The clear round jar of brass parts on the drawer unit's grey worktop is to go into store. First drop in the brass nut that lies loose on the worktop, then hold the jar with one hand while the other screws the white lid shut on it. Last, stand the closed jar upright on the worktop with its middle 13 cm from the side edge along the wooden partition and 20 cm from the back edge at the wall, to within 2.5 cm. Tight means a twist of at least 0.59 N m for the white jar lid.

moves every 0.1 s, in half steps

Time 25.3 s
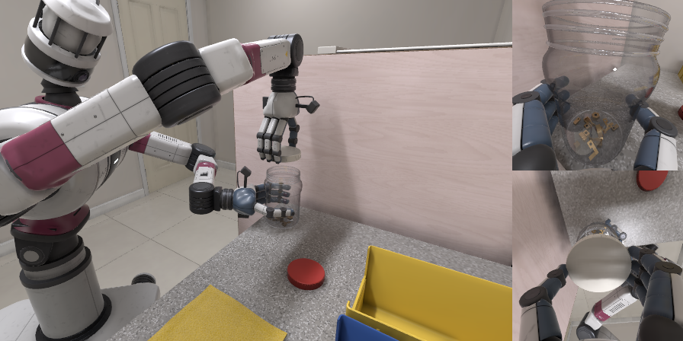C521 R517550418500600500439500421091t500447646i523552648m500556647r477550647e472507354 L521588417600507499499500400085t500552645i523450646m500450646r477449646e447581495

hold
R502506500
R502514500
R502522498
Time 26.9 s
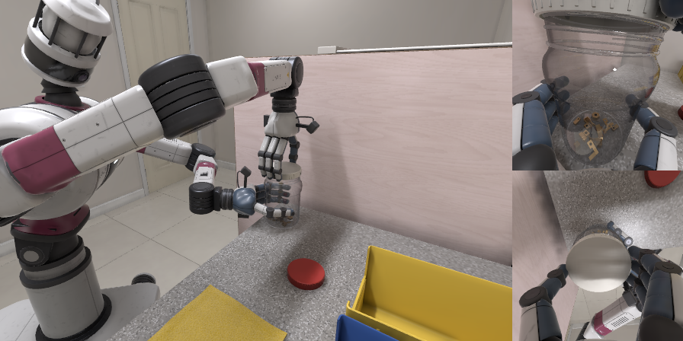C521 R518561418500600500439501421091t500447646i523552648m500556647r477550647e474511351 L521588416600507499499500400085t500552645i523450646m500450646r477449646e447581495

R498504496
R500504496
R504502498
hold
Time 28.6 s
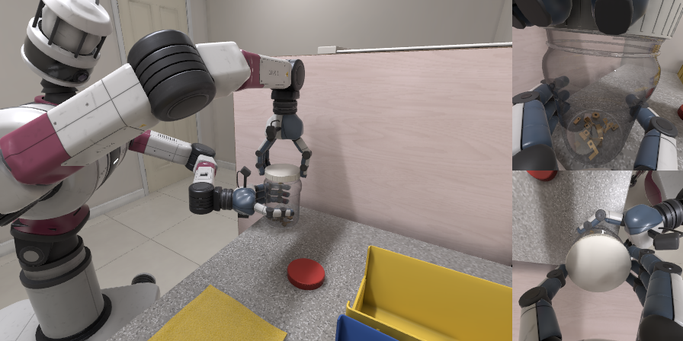C521 R518563417500600500412500548091t500447646i523552647m500555647r477549647e470503354 L520588416600507499499500400085t500552645i523450646m500450646r477449646e447580495

R498504498502608500500
R498504498502608500500
R496504498500608502500
R496502500500608502500
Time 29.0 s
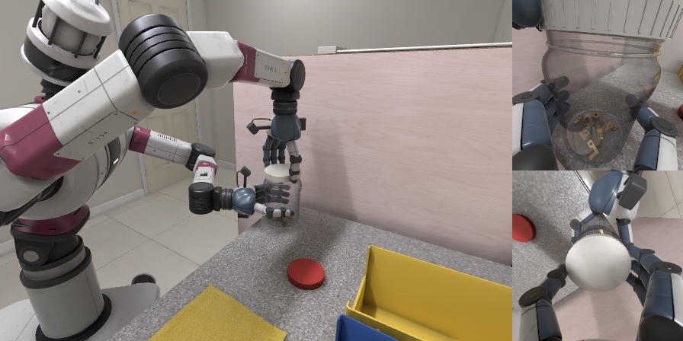C521 R518563416500600500473500596091t500447646i523552647m500555647r477549647e467498355 L520588416600507499498500400085t500552645i523450646m500450646r477449646e447580495

R496504500500608500500
R496504500500608500500
R496504502500608500500
R496504502500608502500
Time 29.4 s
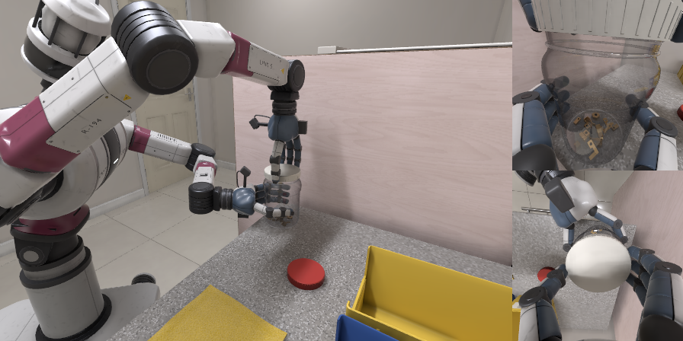C521 R518563416501600500550500586091t500447646i523552647m500555647r477549647e464493359 L520588417600507499499500400085t500552645i523450646m500450646r477449646e447581495

R496504502500608502500
R496502504500608500500
R496504504500608500500
R498504504500606502500
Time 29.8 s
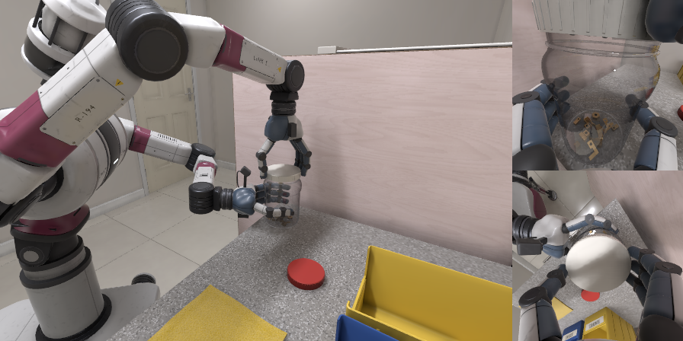C521 R517563416501600500597499524091t500447646i523552647m500556647r477549647e459489364 L520588417600507499499500400085t500552645i523450646m500450646r477449646e447581495

R498504504500606502500
R498502506500608500500
R498504506500608500500
R500504504500608500500
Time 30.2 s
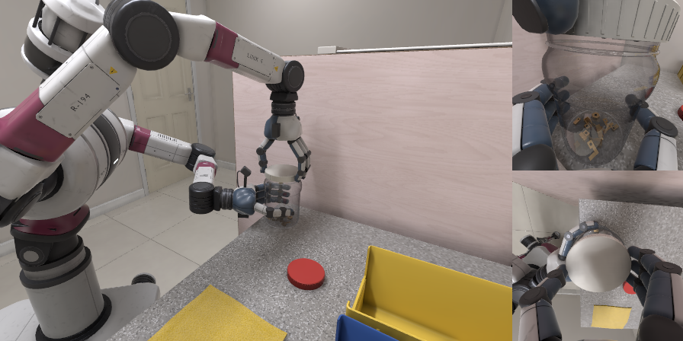C521 R517563417500600500585500448091t500447646i523552647m500556647r477549647e455487371 L520588417600507499499500400085t500552645i523450646m500450646r477449646e447581495

R500504504500606502500t500528498i500487500r500491500
R500504504500602500500
R502504504500596500500
R502504504500584500500
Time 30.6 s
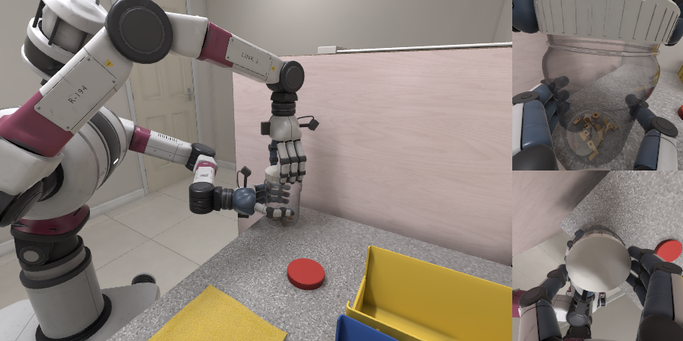C521 R517564417500600500526500404090t500447646i523552647m500556647r477550647e451486379 L521588417600507499498500400085t500552645i523450646m500450646r477449646e447580495

R502504502500572500500
R502504502500560500500
R502504500502550500500
R500504500502542500500
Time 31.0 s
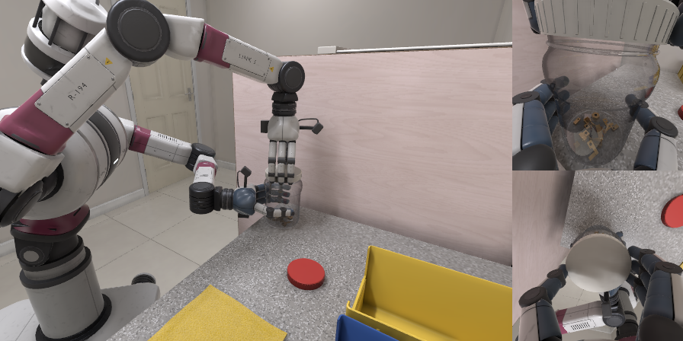C521 R518564417500600500480500402090t500447646i523552647m500556647r477550647e448486383 L521588417600507498498500400085t500552645i523450646m500450646r477449646e447580495

R500504500500536500500e502502504
R502504502500532500500
R502504500500528500500e504502496
R500504500500524500500
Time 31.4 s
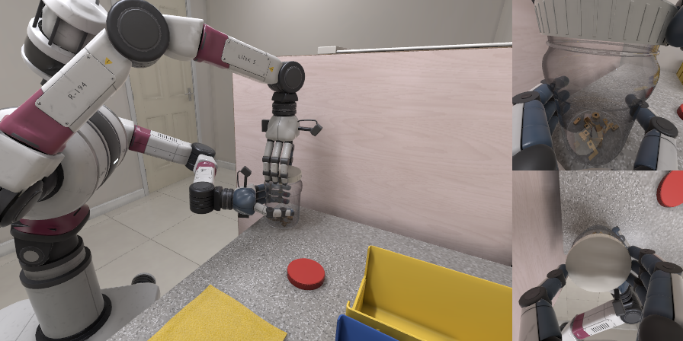C521 R518564417500600499458500409090t500447646i523552647m500556647r477550647e448487384 L521588416600507497497500400085t500552645i523450646m500450646r477449646e447580496

R500504500502518500500
R500504500502512500500
R500500500500500500500 L500500500500500500500
hold
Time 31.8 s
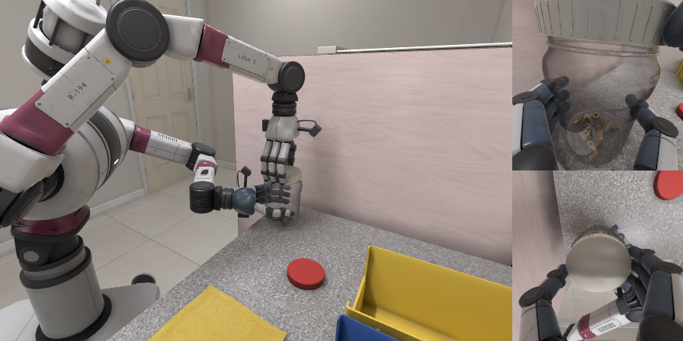C521 R518564417500600500453500412090t500447646i523552647m500556647r477550647e448487384 L521588416600507496496500400085t500552645i523450646m500450646r477449646e447580497

hold
hold
hold
R500500500500500500500t500524499i500488499m500480500r500492499
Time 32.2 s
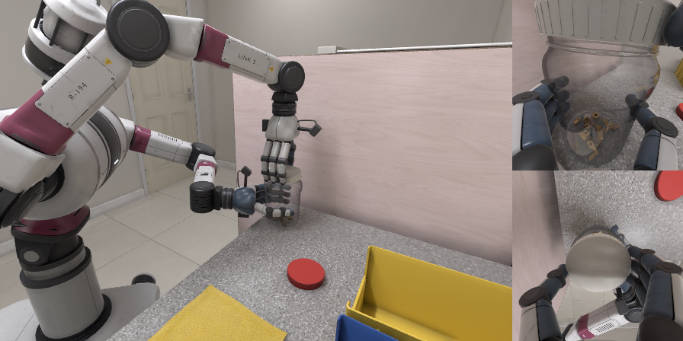C521 R518564417500600499454500411090t500447646i523552647m500555647r477549647e448487384 L521588416600507496496500400085t500552645i523450646m500450646r477449646e447580497

R500500500500496500500t500511500i500495500m500491501r500496500e508500490
Rt500499500i500501500m500501500r500501500
R500502500500498498500t500498500i500502500m500502500r500502500
R498502500498488492500t500497500i500503500m500503500r500503500e490488492
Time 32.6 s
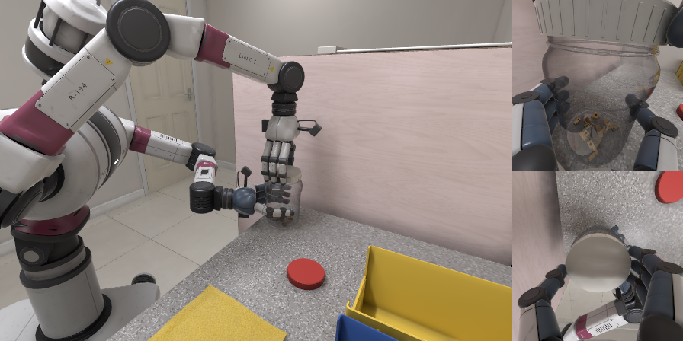C521 R518564417501600499456500410095t500444646i523554647m500558647r477551647e449486382 L521588416600507497497500400085t500552645i523450646m500450646r477449646e447580496

R498502498498476482500t500497500i500504500m500504500r500504500e483474480
R496504496497462472500t500494500i500505500m500505500r500508500e471462473
R494502498495454464500i500503500m500502500e463456467
R492502500493448460500t500497500m500499500
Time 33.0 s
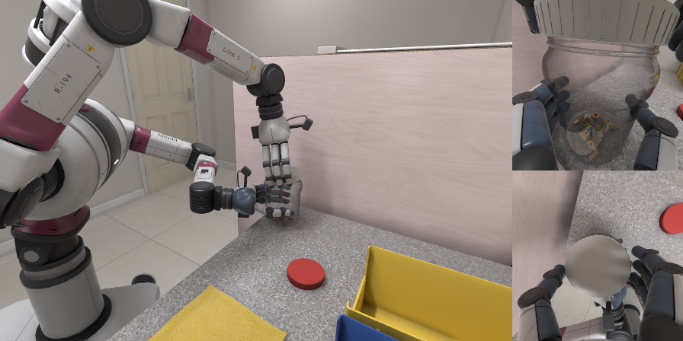C521 R517564417524597500485504401104t500440646i523558647m500561647r477558647e443479377 L521588416600507497497500400085t500552645i523450646m500450646r477449646e447580496

R494504498493448462500e459462475
R494504496495458468500i500501500m500498500e481474461
R496502496497470476500t500506500i500497500m500496500r500497500e499484450 Lt500478499i500513500m500514500r500514500
R498502498498484488500t500512500i500489500m500488500r500489500 Lt500492500i500504500m500505500r500505500
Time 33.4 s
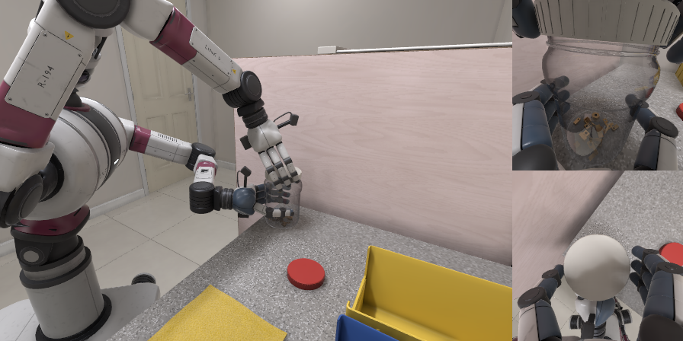C521 R517565416543590506513500401098t500442646i523557647m500558647r477558647e438473370 L521588416600507497497500400085t500553645i523450646m500450646r477449646e447580496

R500500502500494496500m500488500 Lt500501500i500499500m500499500r500499500
Rt500500499i500489500m500488500r500489500 Lt500502500i500498500m500498500r500498500
Rt500495499i500502499m500501500r500489499 Lt500502500i500497500m500497500r500497500
Rt500508501i500497500m500495501r500498500 Lt500503500i500496500m500496500r500496500
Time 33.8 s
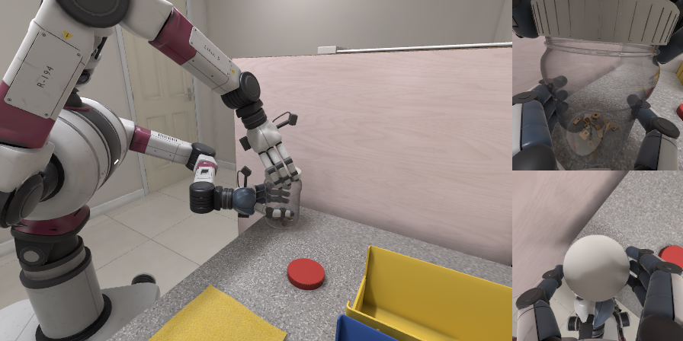C521 R517565416544590506514500401094t500441645i523550647m500553646r477545647e438473368 L521588416600507497497500400091t500555644i523447646m500447646r477446646e447580496

R500500500t500523500i500493500m500492501r500495500 Lt500509500i500489500m500489500r500489500
Rt500534498i500485500m500484500r500493500 Lt500510500i500489500r500491500
Rt500530498r500489500 Lt500508500i500493500m500493500
Rt500531497i500480499m500478499r500484499 Lt500504500m500498500
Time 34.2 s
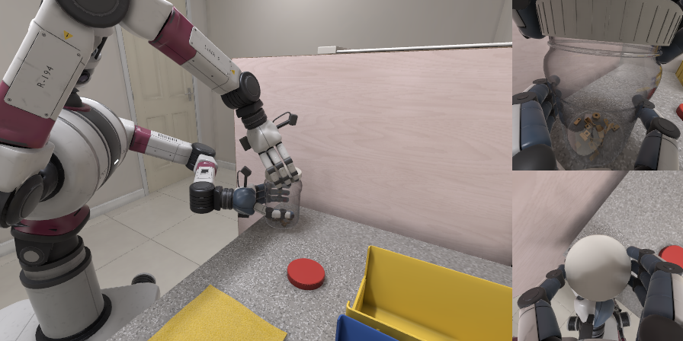C521 R517565416544590506514500401090t500446645i523550647m500554647r477547647e438473368 L521588416600507497497500400109t500564645i523437646m500437646r477437646e447580496

hold
Rt500531497
Ri500481499r500485499
hold
hold
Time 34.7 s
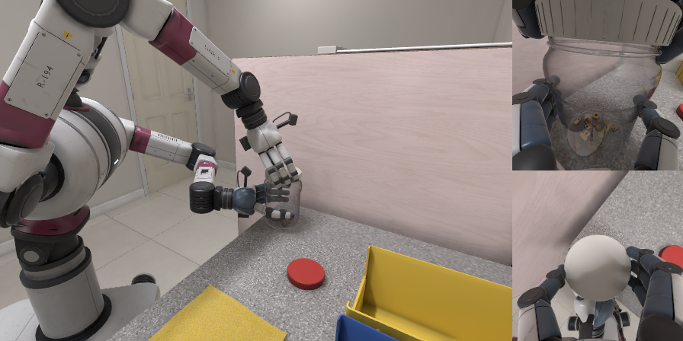C521 R517565416544590506514500401090t500446645i523550647m500553647r477546647e438473368 L521588416600507497497500400110t500565644i523437646m500437646r477437646e447580496

hold
R500496500 L490498500t500504500i500495500m500496500r500495500
R502490500e504500488 L478498501
R510484496 L464496501i500496500
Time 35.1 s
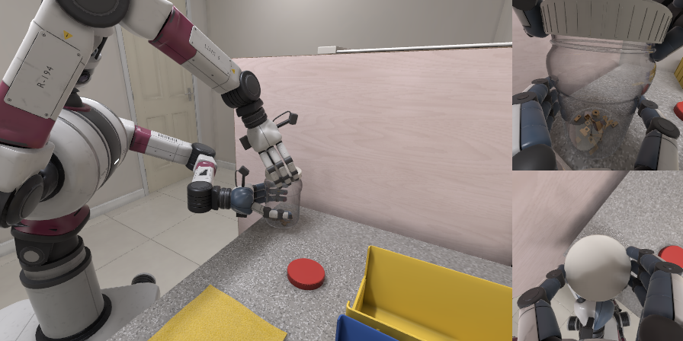C521 R517564416544590506514500401090t500446645i523550647m500553647r477546647e439473367 L518587416600507497497500400116t500567644i523433646m500434646r477433646e446581497

R522486491 L454494503r500499500
R538488483 L448492503
R549492473 L444488502
R561494462 L444480500
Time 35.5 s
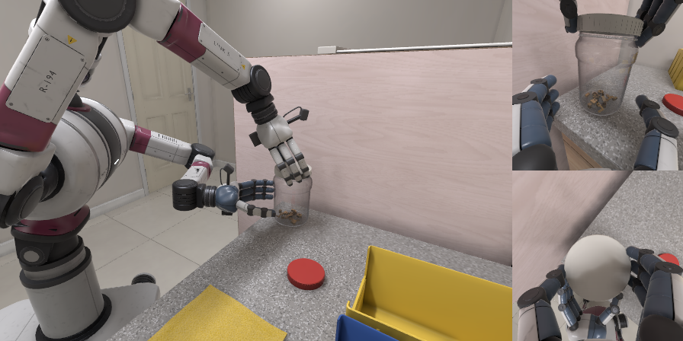C521 R524561413543590506514500401090t500446645i523550647m500553647r477546647e443475364 L507586417600507497497500400118t500569644i523432646m500433646r477432646e445582498

R565498452 L444476500
R570498442 L450474501e498506498
R572500436 L456474501
R574500434e543534455 L466478501
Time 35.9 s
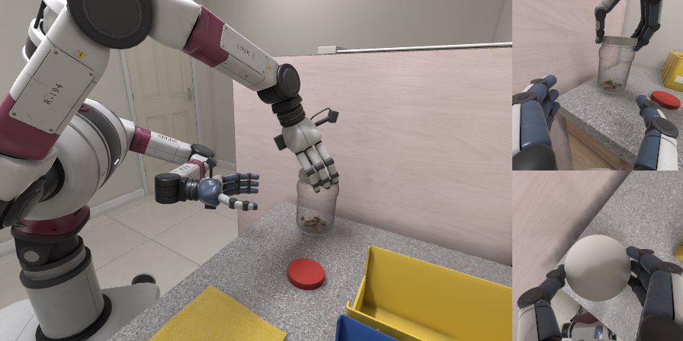C521 R539561401543590507514500401090t500446645i523550647m500553647r477546647e452481356 L496580417600507497497500400119t500569644i523432646m500433646r477432646e445582498

R574500434e543538457 L478484499
R574500432 L488492500
R574500434
R574500434
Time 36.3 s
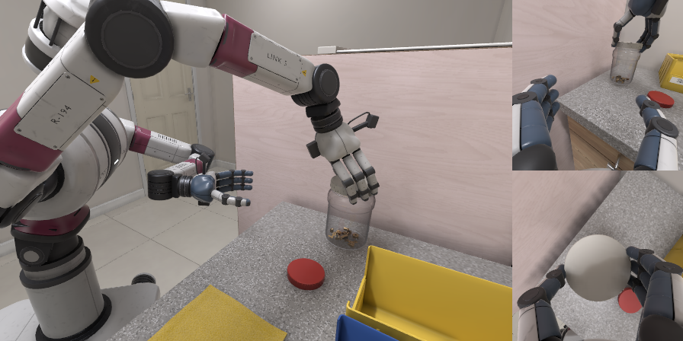C521 R555561387543590507515500401090t500446645i523550647m500553647r477546647e461490348 L493578417600507497497500400119t500569644i523432646m500433646r477432646e445582498

R572502434
R570502436
R568502440
R557506450
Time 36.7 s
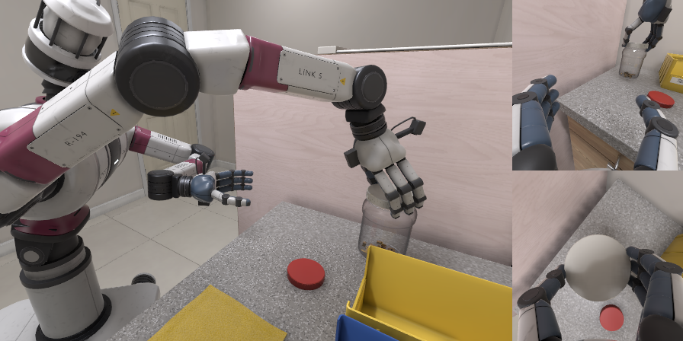C521 R570562373543590507515500401090t500446645i523550647m500553647r477546647e470502345 L493578417600507497497500400119t500569644i523432646m500433646r477432646e445582498

R543510463
R525510479
R512512488
R506510494
